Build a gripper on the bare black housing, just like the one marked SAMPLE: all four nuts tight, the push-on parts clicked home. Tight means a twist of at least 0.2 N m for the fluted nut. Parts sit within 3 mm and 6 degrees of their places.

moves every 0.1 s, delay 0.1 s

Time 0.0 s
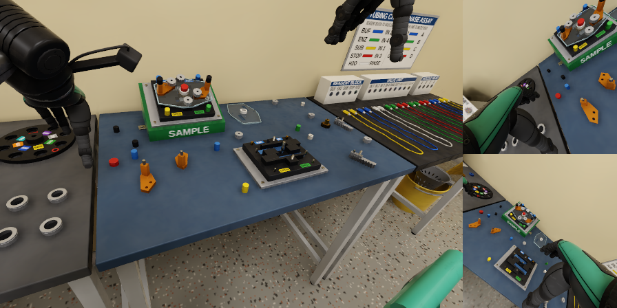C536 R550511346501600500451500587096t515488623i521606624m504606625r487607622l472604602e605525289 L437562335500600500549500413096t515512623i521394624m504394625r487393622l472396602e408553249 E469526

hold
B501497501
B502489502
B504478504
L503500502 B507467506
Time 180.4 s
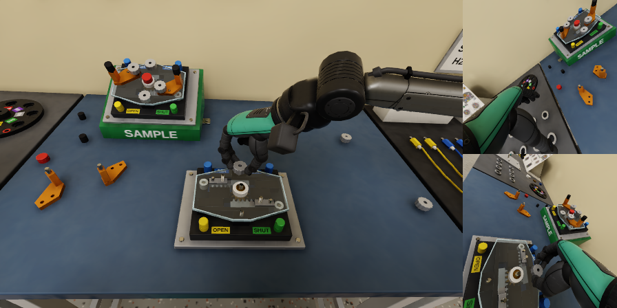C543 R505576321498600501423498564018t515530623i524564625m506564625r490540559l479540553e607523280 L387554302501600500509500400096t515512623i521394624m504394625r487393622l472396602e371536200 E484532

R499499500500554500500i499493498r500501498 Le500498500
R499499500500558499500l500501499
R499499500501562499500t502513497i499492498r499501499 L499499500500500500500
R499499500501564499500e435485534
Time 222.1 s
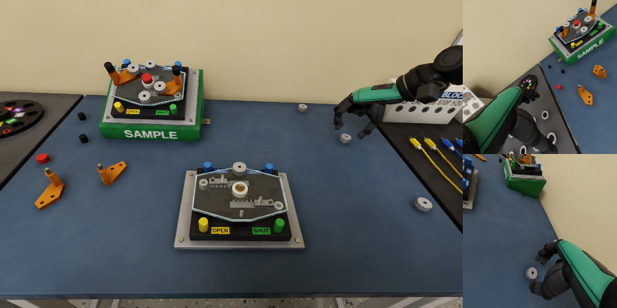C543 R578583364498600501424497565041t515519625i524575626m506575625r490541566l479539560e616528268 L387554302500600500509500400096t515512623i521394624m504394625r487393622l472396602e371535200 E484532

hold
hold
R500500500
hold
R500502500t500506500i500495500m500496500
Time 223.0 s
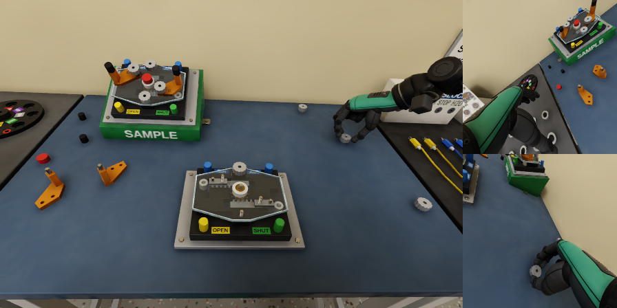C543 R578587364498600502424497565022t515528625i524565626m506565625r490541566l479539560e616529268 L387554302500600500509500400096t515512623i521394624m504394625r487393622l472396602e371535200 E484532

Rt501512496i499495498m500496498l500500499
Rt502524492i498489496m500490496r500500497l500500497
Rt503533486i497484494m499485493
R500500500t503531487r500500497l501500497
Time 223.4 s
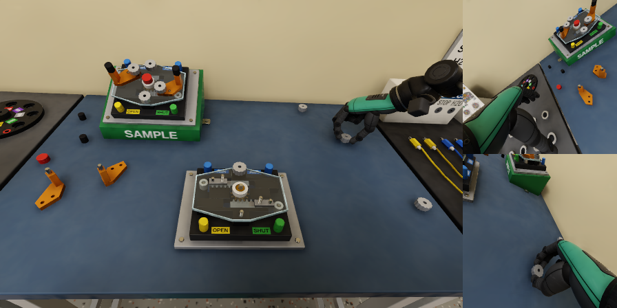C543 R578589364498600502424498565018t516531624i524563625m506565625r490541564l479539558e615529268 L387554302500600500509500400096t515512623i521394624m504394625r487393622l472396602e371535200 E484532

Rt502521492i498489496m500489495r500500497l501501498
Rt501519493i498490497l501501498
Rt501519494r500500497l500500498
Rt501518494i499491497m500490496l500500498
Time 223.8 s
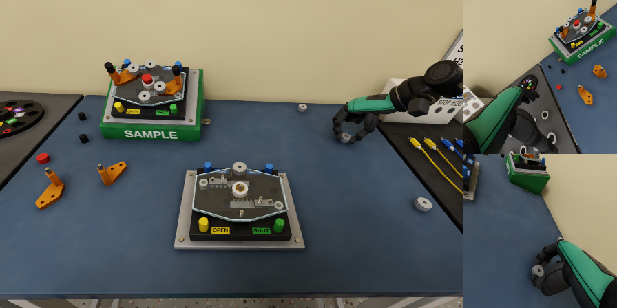C543 R578589364498600502424498565018t516531624i524563625m506565625r490541561l479540555e615529268 L387554302500600500509500400096t515512623i521394624m504394625r487393622l472396602e371535200 E484532

R499493499500499500500r500501497l500500498
R497485497500496500500t501518494i499492497l500501498
R488476489500484500500i498492498r500501498
R478471480499471500500
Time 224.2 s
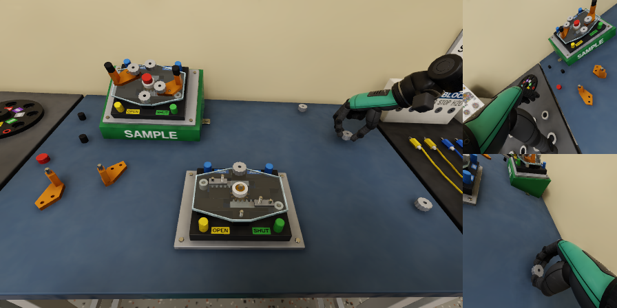C543 R577585363498600502421498561018t516531624i524562625m506565625r490541558l479541552e616529268 L387554302500600500509500400096t515512623i521394624m504394625r487393622l472396602e371535200 E484532

R470471473499461500500t501519494r499501499l500501499
R467475471500455501500t501522492i498490496m499489495
R465480469500453501500t501524491i498489496m499488495e487488520
R465483469499453500500t501525491i498488496m500487495r500501499e484487522
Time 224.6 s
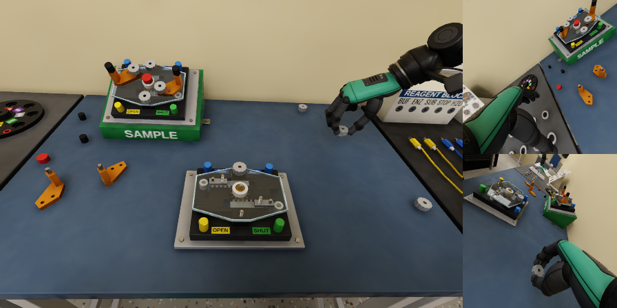C543 R566574352498600501401498510018t515531624i524562625m506565625r490542557l478542551e613527272 L387554302500600500509500400096t515512623i521394624m504394625r487393622l472396602e371535200 E484532

R465485469499453500500t502526490e482487523
R465488469499453500500m500486494e479489523
R464488469499453500500t502525490m499486494e478488523
R464489468499453500500t502524491i498489496m499487494e476488523
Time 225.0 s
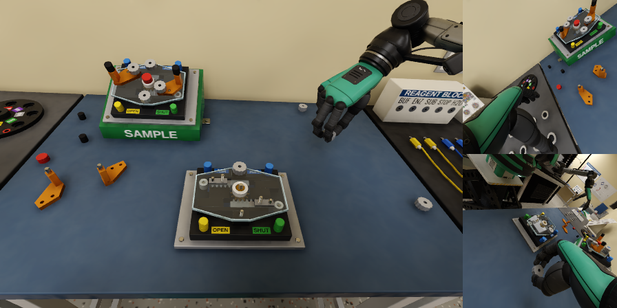C543 R552569340498600499415498448017t515531624i524562625m506565625r490543556l478542551e607522280 L387554302500600500509500400096t515512623i521394624m504394625r487393622l472396602e371535200 E484532

R465491468499453500500t502523492e474489522
R465492469499453500500e473489521
R465494469499454500500t502522492i498491497m500488495e471490521
R465494469499454500500e469490520
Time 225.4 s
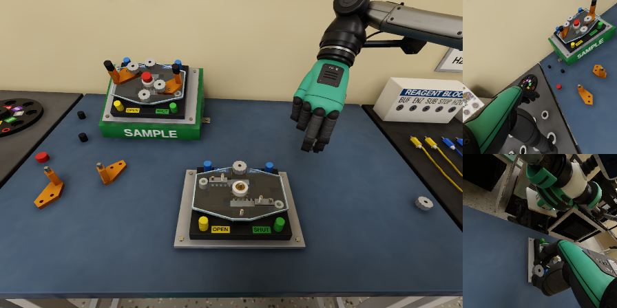C543 R537565327499600498465498406017t515531624i524562625m505565625r490543556l478542551e597517288 L387554302500600500509500400096t515512623i521394624m504394625r487393622l472396602e371535200 E484532

R465495468499454499500t502521492e467491519
R465496468500454499500e465489517
R465498469500454500500t502522492e464489515
R466499469499454500500e462483511
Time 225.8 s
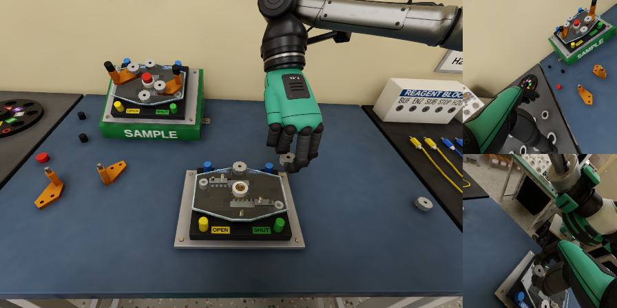C543 R523563314502600498529497404017t515531624i524562625m505565625r490543556l478542551e584513296 L387554302500600500509500400096t515512623i521394624m504394625r487393622l472396602e371535200 E484532

R466502469499455500500e458482509
R467505469499457500500e459478504
R472512474500464500500e464486503
R479516481500472501500e472492502
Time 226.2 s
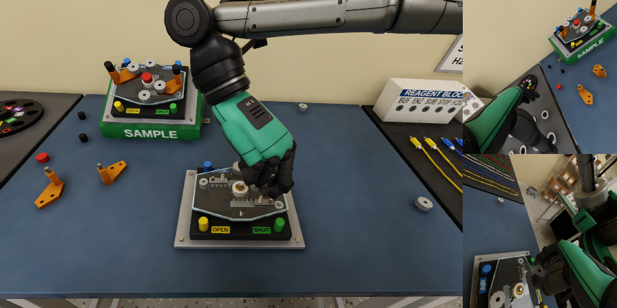C543 R510565302503600498580496440017t515531624i524562625m505565625r490543556l478542551e568505300 L387554302500600500509500400096t515512623i521394624m504394625r487393622l472396602e371535200 E484532

R489518490499484501500e483501503
R496515496e494505503
R500510499500499500500t501521493
Rt501515495i498494498m501491496
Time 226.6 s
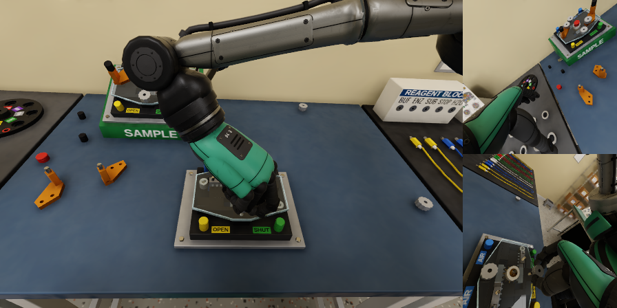C543 R505571298503600498590496457017t515531624i524562625m505565625r490543556l478542551e559504301 L387554302500600500509500400096t515512623i521394624m504394625r487393622l472396602e371535200 E484532

hold
hold
Rt501517495i499492498
Rt501519494m500490496
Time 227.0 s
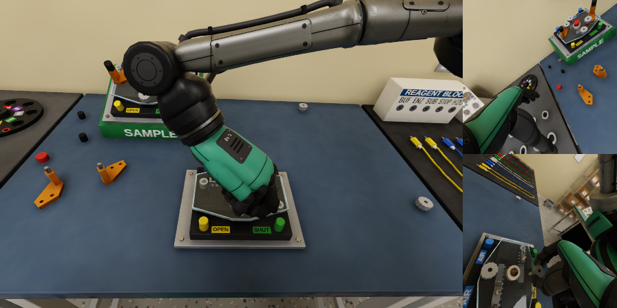C543 R506572298503600498590496457018t515530624i523563625m506565625r490543556l478542551e559505301 L387553302500600500509500400096t515512623i521394624m504394625r487393622l472396602e371535200 E484532

R501501502501500500500
R501502503501500499500i498492497
R501503502501500499500
R500503501t501517494
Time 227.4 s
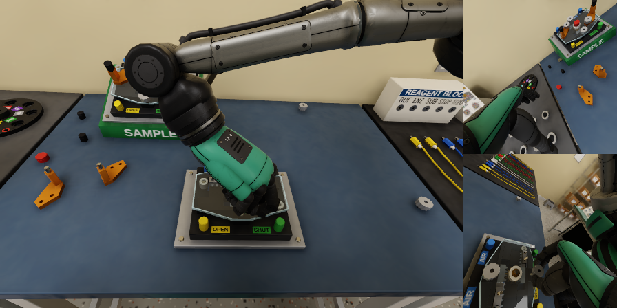C543 R506572299504600499590496457018t515530624i524562625m506565625r490543556l478542551e559505301 L387553302500600500509500400096t515512623i521394624m504394625r487393622l472396602e371535200 E484532

R500505500
R500507500t502518494
hold
R500502500t502520494
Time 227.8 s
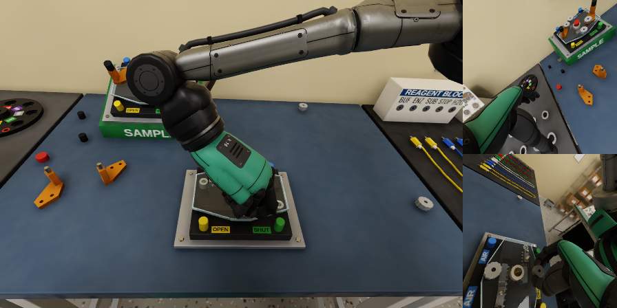C543 R506575299504600500590496457018t515530624i524562625m506565624r490543556l478542551e559506302 L387553302500600500509500400096t515512623i521394624m504394625r487393622l472396602e371535200 E484532

Rt502521493i499491498m499489496
Rt502520494i499492498
R501500500500501500500t502522492i498491497m500488495
R501500500500507500500t503524491i498490496m500487494
R501501500499516501500t503526490i498489496m500486494
R501501500499533501500t503520493i499492497m499489495e513502499
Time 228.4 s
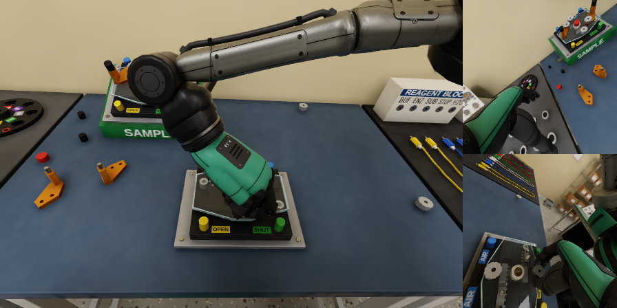C543 R506575299504600500589496454017t514531624i524561625m506565625r490543556l478542551e559507302 L387554302500600500509500400096t515512623i521394624m504394625r487393622l472396602e371535200 E484532

R501500500499550501500t502519494i499493498m500490496
R501500500500560501500t503521493i498492497m500488495e533503494
R501501500500563501500t503523492i498490497m500486495
R500500500500563500500t503524491i498489496m499486494
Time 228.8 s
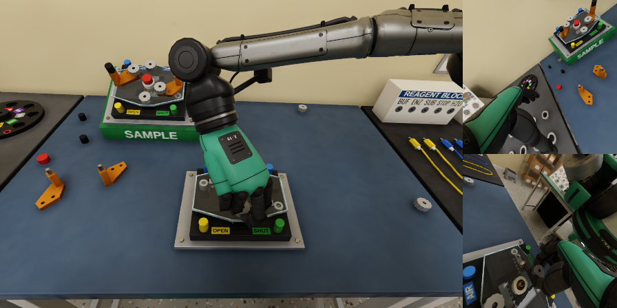C543 R506576299502600498546497411017t515531624i524562625m506565625r490543556l478542551e568509301 L387554302500600500509500400096t515512623i521394624m504394625r487393622l472396602e371535200 E484532

R500500500499563500500
R500500500500564501500t502523491
R500500500500564501500e557510467
R500500500500563501500
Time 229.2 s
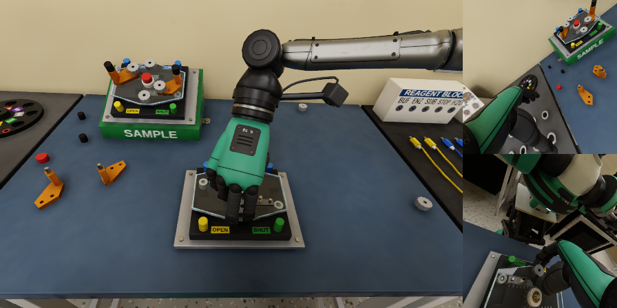C543 R506575298500600497460497408017t516532624i525562625m506565625r490543556l478542551e588512294 L387554302500600500509500400096t515512623i521394624m504394625r487393622l472396602e371535200 E484532

R500500501500563501500
R499500501501558501500
R499500500501552501500
R498500501501544501500
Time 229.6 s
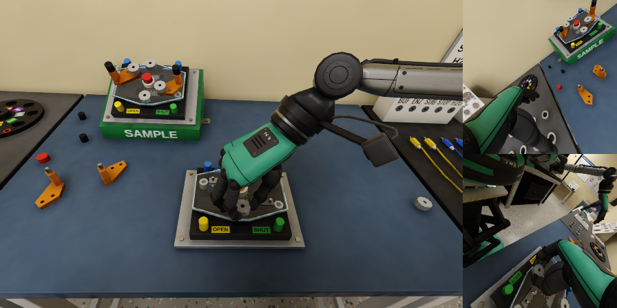C543 R506575298498600498404498471017t516532623i525562625m506565624r490543556l478542551e607517279 L387554302501600500509500400096t515512623i521394624m504394625r487393622l472396602e371535200 E484532

R498499501500527501500
hold
hold
R500499502501500500500
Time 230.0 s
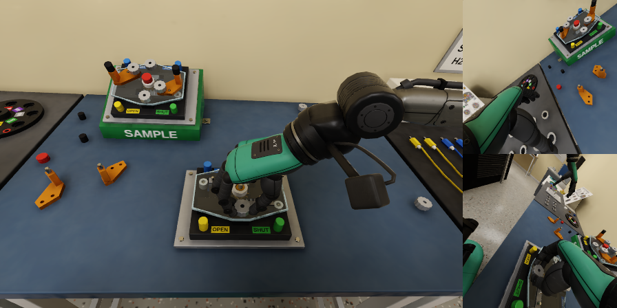C543 R506575298497600499401497512017t517531624i525562625m506565624r490543556l478542551e611519273 L387554302500600500509500400096t515512623i521394624m504394625r487393622l472396602e370535200 E484532

hold
hold
R500499502500497500500t500517495i498492498m500491497
R500499502500493500500t500505499i499498499m500497499
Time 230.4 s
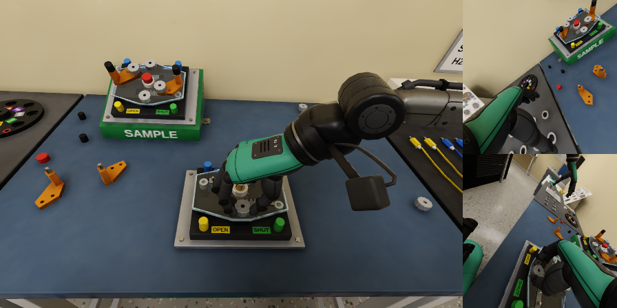C543 R506575298497600499401497512017t517531624i525562625m506565624r490543556l478542551e612519273 L387554302500600500509500400096t515512623i521394624m504394625r487393622l472396602e371535200 E484532

R500499502501481500500t500499500i500501500m500501500
R501499502501467499500t500499500i500501500m500501500e489502517
R501500502501452499500t499499500i500501500m500502500
R500500501500441500500t499498500i500501500m500502500
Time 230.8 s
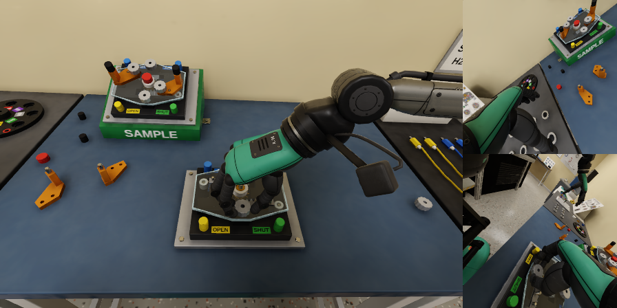C543 R506575298497600499401497488021t518529624i525565625m506566625r490543556l478542551e609519276 L387554302500600500509500400096t515512623i521394624m504394625r487393622l472396602e371535200 E484532

R499499501499436500500t499497499i500501499m500503499
R499499500499435500500t500498500
R498499499499435500500t500499500m500501500e446496537
R498499499499436500500
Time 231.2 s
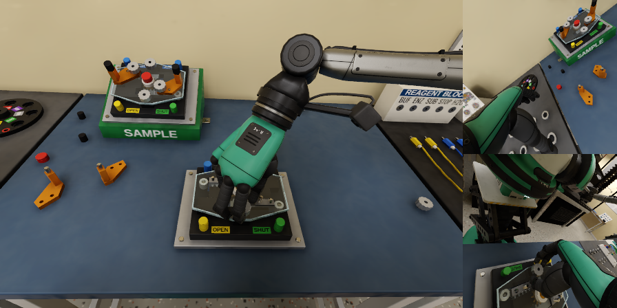C543 R506575299499600498443498418026t517527624i525567625m506569624r490543556l478542551e594518291 L387553302500600500509500400096t515512623i521394624m504394625r487393622l472396602e371535200 E484532

R498499499500436500500t499499500i499501500m500499500r500499504l500498502e446492524
R498499499500435500500i499502501m500499501l501498503e447490518
R499498499500435500500t499498501r500497504l501498506e452488512
R499499498500436499500m500500501r500499505e459484506
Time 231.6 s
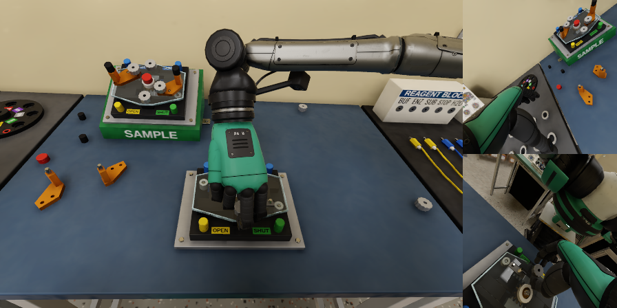C543 R506575299501600498528498404027t516526624i524568625m506569625r490542559l478540553e574516302 L387554302500600500509500400096t515512623i521394624m504394625r487393622l472396602e371535200 E484532

R499499498500436499500t499499500r500499505l500499503e464479502
R499499498500440499500r500500504l500500502e472474496
R500499498500460499500l500500502
R500499499500483499500
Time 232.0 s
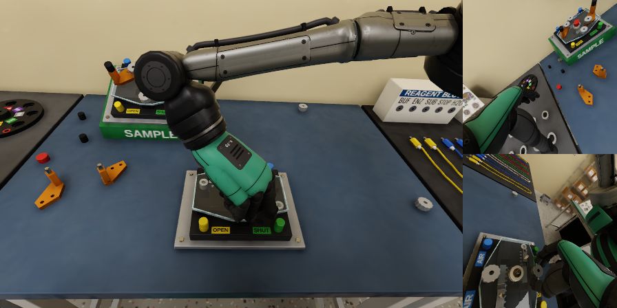C543 R506575299502600499591498460029t515524624i524569625m506569626r490540564l479539558e560508303 L387554302500600500509500400096t515512623i521394624m504394625r487393622l472396602e371535200 E484532

Rr500500501
hold
Rt500502500i500497500m500497500
R500499499500501500500t500504500i500495500m500495500
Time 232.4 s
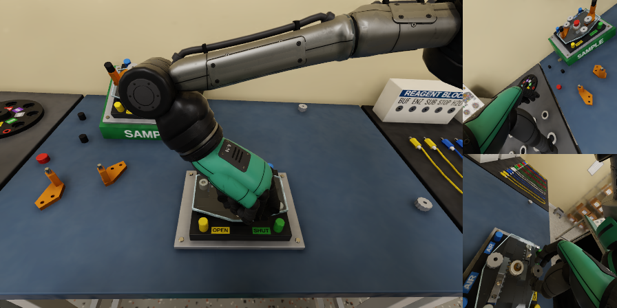C543 R505575299503600499596497474029t515524624i524569625m506569626r490540566l479539559e558507302 L387554302500600500509500400096t515512623i521394624m504394625r487393622l472396602e371535200 E484532

R500499499500502500500
R500500500500504500500t500504500
R500500500500509500500t500506499i499496499m500496499r500500499e500498499
R501500500500521500500t501516495i498491497m500492496r500500497l500500498
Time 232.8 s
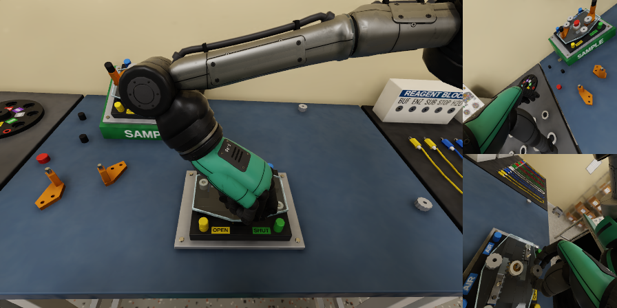C543 R505575298503600499596497471022t515528624i524565626m506565626r490540566l479539559e558507302 L387554302500600500509500400096t515512623i521394624m504394625r487393622l472396602e371535200 E484532

R501500500500535500500t502521493i498489496m500489495l501500497e509503500
R501499501500548500500t503517494i499491497m500492496r500500497
R501499500500557500500t503517495m500491497r500500497l501501497e528503496
R501500500499562501500t503515496m500491497r500500497
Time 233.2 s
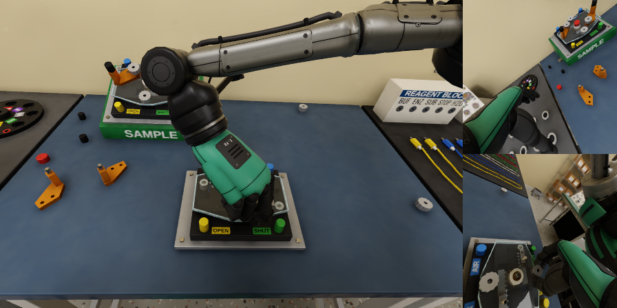C543 R506575298503600498574497432018t514530624i524563625m506563625r490540563l479539557e562508302 L387554302500600500509500400096t515512623i521394624m504394625r487393622l472396602e371535200 E484532

R501499501499564501500t503515496i498492498m500493497r500500497l500500498e545503488
R502499501500564500500t502513497i498493499m500494498r500501497l500500498
R502499500500563500500t502510497i498494499m500495498l500501498e555513479
R502500500500563501500t502508498i499495498r500501498l500501498
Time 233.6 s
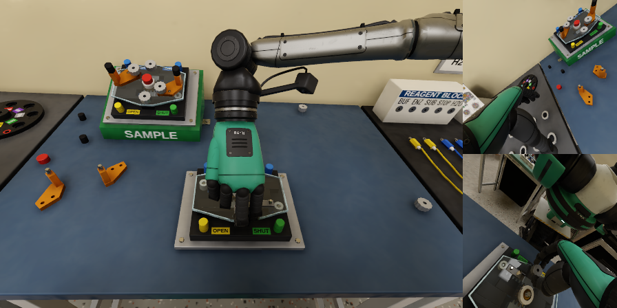C543 R506576299501600497494497400018t515530624i524564625m506564625r490540559l479540554e579510298 L387554302501600500509500400096t515512623i521394624m504394625r487393622l472396602e371535200 E484532

R502500500500563501500t502506499i499496499m500496499r500501498e557512465
R502499500500563501500t502504499i499497499m500497499l500501499
R501499499500562501500t502504499i499495499m500496499r499501500
R501500499500556501500i499496499
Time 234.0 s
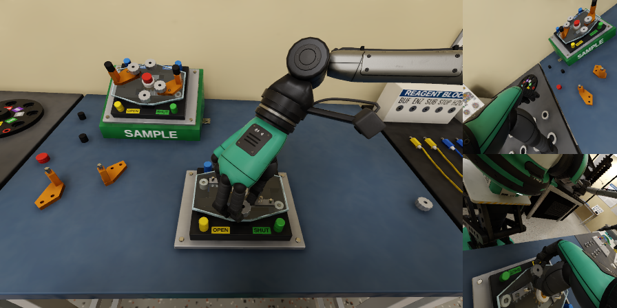C543 R506575298499600497419498441020t515530624i524565626m506565626r490542557l478541552e600514285 L387554302501600500509500400096t515512623i521394624m504394625r487393622l472396602e371535200 E484532

R500499499501550501500i499495498l500500501
R500499499501541501500t502505499i499495499m499495498
R499499499501524501500t502506499
Rt502509498i499494499m500494498r500501499l501500499
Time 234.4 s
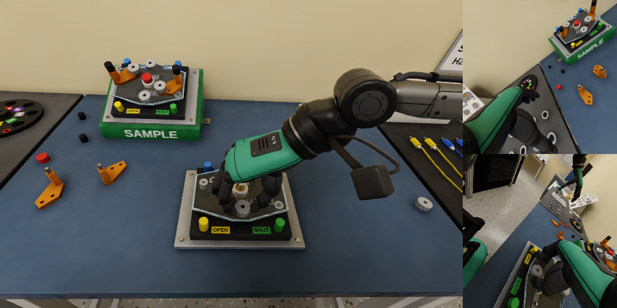C543 R506575298497600499400497509020t515529624i524564625m506564626r490542557l478542552e611519273 L387554302501600500509500400096t515512623i521394624m504394625r487393622l472396602e371535200 E484532

R500499500t502509498m500495498
Rt502507499i499496499m500497499l500500499
Rt501505499i500497499m500498499
R501499500500498500500t500501500i500499500m500499500
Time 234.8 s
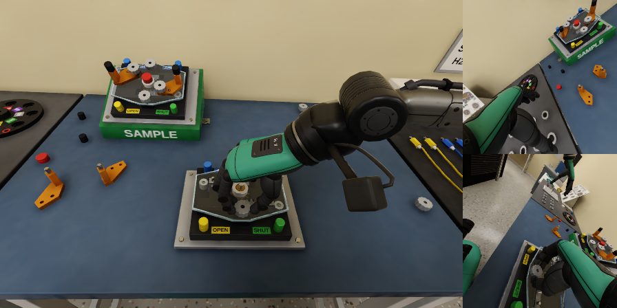C543 R506575298497600500401497516020t515528624i524563626m506563625r490543557l478542551e612519272 L387554302500600500509500400096t515512623i521394624m504394625r487393622l472396602e371535200 E484532

R501500500500491500500t500499500i500501500m500501500l500500501
R501500500500475499500t500498500i499501500m500501500
R501501500500459499500t500498500i500502500m500502500
R500501501500447500500t500497500i500502500m500502500
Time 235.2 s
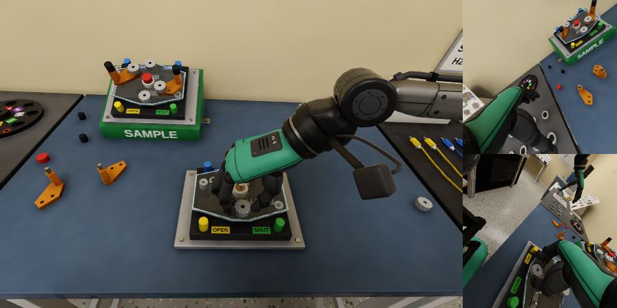C543 R506575298498600499400498493023t515527624i524566626m506565626r490543557l478542552e611519274 L387554302500600500509500400096t515512623i521394624m504394625r487393622l472396602e371535200 E484532

R500500501500441500500i500502499m500503499
R499499500500438500500
R499500500500437500500e451496537
R499500500500437500500i500502500m500501500r500498503l501500501e447494534
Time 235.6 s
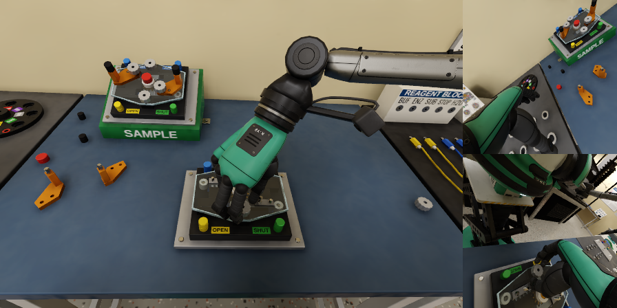C543 R506575298499600498437497422028t515525624i524568625m506569625r490543557l478542552e598517288 L387554302500600500509500400096t515512623i521394624m504394625r487393622l472396602e371535200 E484532

R499500500500437500500i500501500r500499504l501498505
R498500500500437499500r500500504e447494523
R499500500501437499500r500500504l500499502e448488516
R500500500501437499500r500500503l500500502
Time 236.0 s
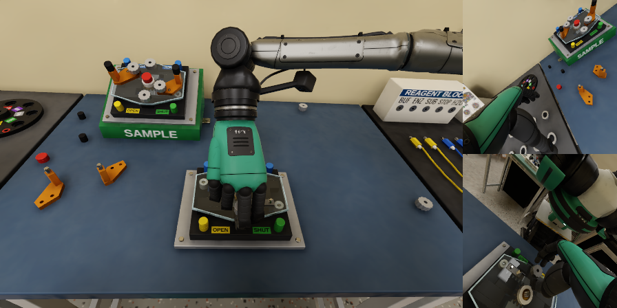C543 R505575298500600496521496402030t515524624i524569625m506569625r490542561l478540556e577515300 L387554302500600500509500400096t515512623i521394624m504394625r487393622l472396602e371535200 E484532

R500500500501437499500e460489506
R500501500501437499500r500500502e466481500
R500499500502442499500l501500501e474474495
R501499500502463499500l501500501
